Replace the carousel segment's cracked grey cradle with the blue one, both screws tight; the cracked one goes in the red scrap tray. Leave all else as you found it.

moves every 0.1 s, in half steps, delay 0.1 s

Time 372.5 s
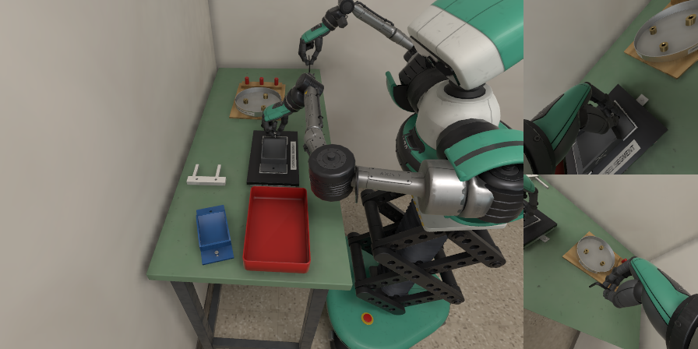C544 R547631531500600500400500507000t515539624i524553625m506553625r490543556l478541551e646619518 L513657458500600500595500469002t515463624i524447626m506444625r490459563l479461557e539613364

hold
hold
L497482493
L489466483498498501500e494470483
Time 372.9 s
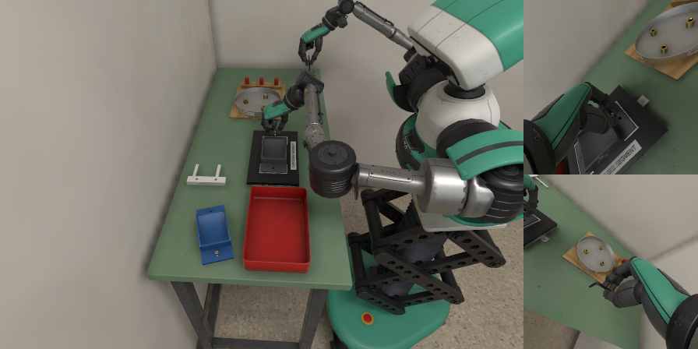C544 R547631531500600500400500507000t515539624i524553625m506553625r490543556l478541551e646619518 L513656458500600500595500469002t515463624i524447626m506444625r490459563l479461557e539612364

L473466458500494500500e489460463
L456478432500492500500e486474443
L445490413500490500500e487492426
L442498408500490500500e489500423
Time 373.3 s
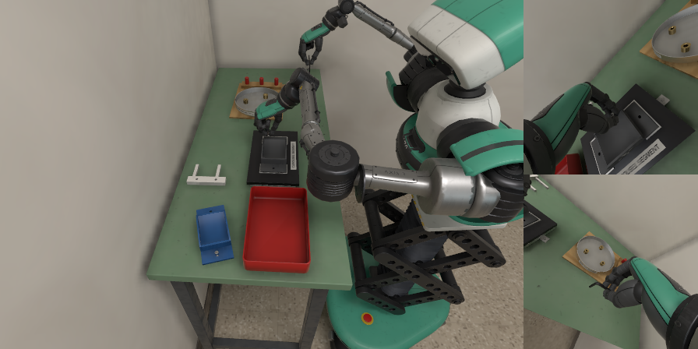C544 R547631531500600500400500507000t515539624i524553625m506553625r490543556l478541551e646619518 L506650447500600500596500473002t515463624i524447626m506444625r490459563l479461557e537606357

L439498407500490500500e495500425
L439500407499490498500e499506429
L439498407499490498500e504514434
L439502407498488501500e507512437
